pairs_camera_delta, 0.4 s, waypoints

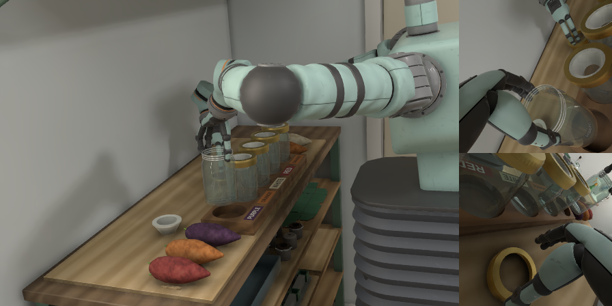R -21 30 1522, 9 95 30, 15 28 -95, 81, tips 13 -10 103, 18 88 104, 3 89 106. L -27 1 1211, 8 95 29, 62 18 -76, 61, tips 13 -4 105, 18 -78 106, 3 -77 105. Base. Camera 539, -9 -95 -30

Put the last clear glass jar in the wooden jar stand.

R: position x=+0 y=+0 z=+0 thumb thumb_x=+0 thumb_y=+0 thumb_z=+0 index index_x=+0 index_y=+1 index_z=+0 middle middle_x=+0 middle_y=+0 middle_z=+0 | L: position x=+15 y=+9 z=+3 rotation rx=-0.1 ry=+0.3 rz=-0.5 grip=-14 thumb thumb_x=+1 thumb_y=-18 thumb_z=-1 index index_x=+0 index_y=+12 index_z=+1 middle middle_x=+0 middle_y=+5 middle_z=+0 | base forward=+0 left=+0 turn_left=+0.0
